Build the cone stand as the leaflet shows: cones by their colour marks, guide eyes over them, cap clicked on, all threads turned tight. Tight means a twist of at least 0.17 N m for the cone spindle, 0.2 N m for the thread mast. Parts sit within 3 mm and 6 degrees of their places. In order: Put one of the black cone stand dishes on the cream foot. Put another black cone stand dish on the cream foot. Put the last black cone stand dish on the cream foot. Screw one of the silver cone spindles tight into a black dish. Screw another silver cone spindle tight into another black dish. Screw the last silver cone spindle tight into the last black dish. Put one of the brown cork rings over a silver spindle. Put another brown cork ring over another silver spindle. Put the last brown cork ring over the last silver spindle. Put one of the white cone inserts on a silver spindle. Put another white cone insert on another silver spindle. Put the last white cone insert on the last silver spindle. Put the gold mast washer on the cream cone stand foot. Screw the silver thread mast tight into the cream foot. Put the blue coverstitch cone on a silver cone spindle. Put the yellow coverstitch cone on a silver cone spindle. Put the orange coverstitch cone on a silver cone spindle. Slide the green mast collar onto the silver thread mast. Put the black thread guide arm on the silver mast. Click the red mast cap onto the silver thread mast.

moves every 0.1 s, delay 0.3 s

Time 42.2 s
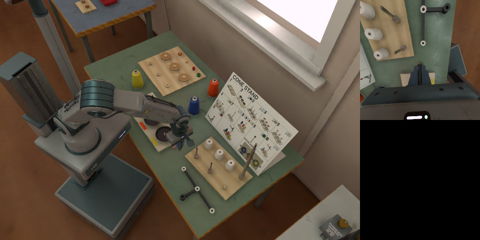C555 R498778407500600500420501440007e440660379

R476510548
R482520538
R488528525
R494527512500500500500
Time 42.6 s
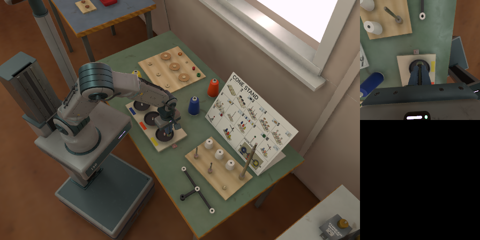C555 R485779427500600500420500440007e438655391

R497520505
R499510501
hold
hold
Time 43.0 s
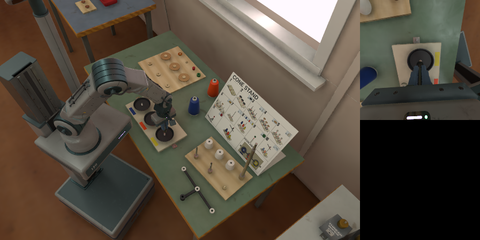C555 R481790437500600500420500440007e446658399

hold
R500500500
R500502499
R499503499
R499503499
R499503500
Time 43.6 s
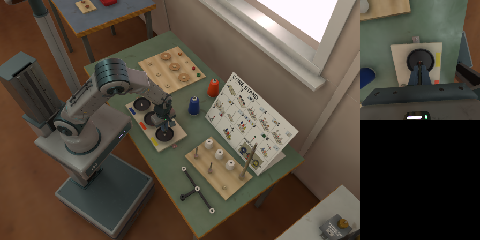C555 R481792437500600500420500440007e448659401

R499504500
R499505500
R500505500
R500505500
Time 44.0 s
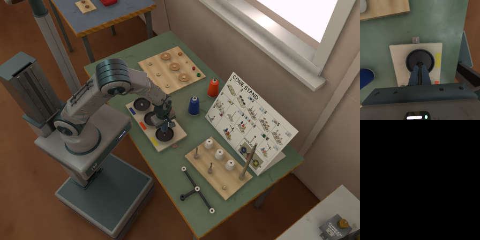C555 R481793437500600500420500440007e449660401

R500505500
R500505500
R500505500
hold
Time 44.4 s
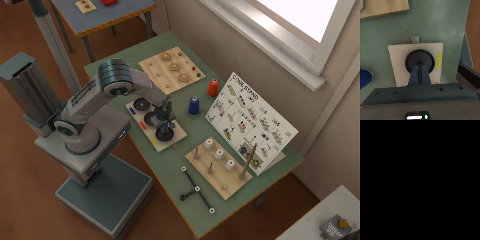C555 R480795437500600500420500440007e450661402

R500500500500500500500
hold
hold
hold
